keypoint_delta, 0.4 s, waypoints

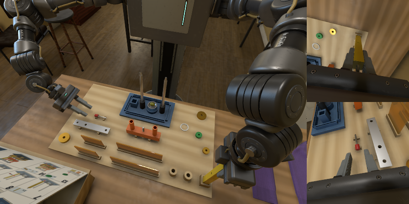R -287 593 398, 74 64 -20, -26 0 -96, 32. L 202 456 114, 0 100 0, -26 0 -96, 20. Base. Camera 1442, 2 80 61, 100 -2 0

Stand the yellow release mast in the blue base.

R500500500 L500459501502499509496499489 B500500500
